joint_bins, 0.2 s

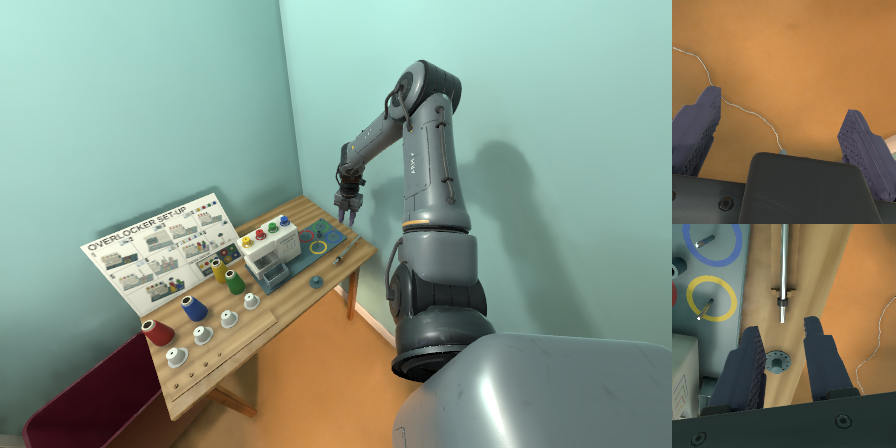R joints 4 127 -68 96 -22 35 22, 169 -723 207, 3 6 -100, -94 35 -1, 32. L joints 15 -9 -28 81 -6 -99 35, 463 -7 9, 0 0 -100, 0 -100 0, 94. Torso joints 415. Base. Head -86 44. Camera 166 -82 803, 5 -72 -69, -100 -7 0

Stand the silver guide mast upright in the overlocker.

133 103 120 113 132 123 138 87 128 128 128 128 128 128 128 255 128 128 128 128 128 128
